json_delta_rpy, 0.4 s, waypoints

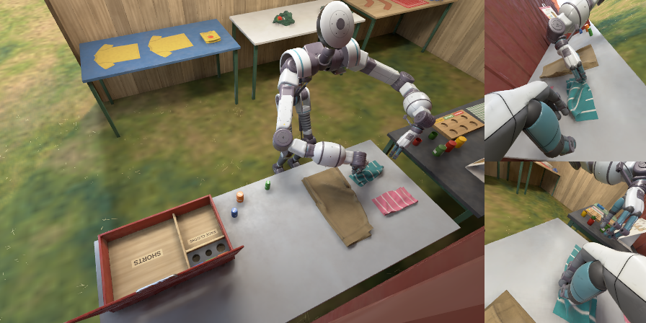R 674 -2 26, 0 -1 -100, -17 99 -1, 0, tips 21 49 154, 30 67 156, 6 66 154. L 697 260 122, 0 0 -100, -39 92 0, 49, tips 21 -23 153, 30 -93 155, 6 -93 155. Base. Camera 1280 -1078 1369, -57 25 -78, 39 92 0

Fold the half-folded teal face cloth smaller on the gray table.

{"right": {"position": {"x": -0.3, "y": 0.2, "z": -0.2}, "grip": 0.28, "thumb": {"thumb_x": 0.5, "thumb_y": -18.0, "thumb_z": -0.4}, "index": {"index_x": 0.0, "index_y": 18.0, "index_z": -2.0}, "middle": {"middle_x": 0.0, "middle_y": 18.3, "middle_z": 1.2}}, "left": {"position": {"x": 0.0, "y": 0.1, "z": -0.1}, "thumb": {"thumb_x": 0.1, "thumb_y": 0.3, "thumb_z": 0.0}, "index": {"index_x": 0.0, "index_y": -0.1, "index_z": 0.0}, "middle": {"middle_x": 0.0, "middle_y": -0.1, "middle_z": 0.0}}}
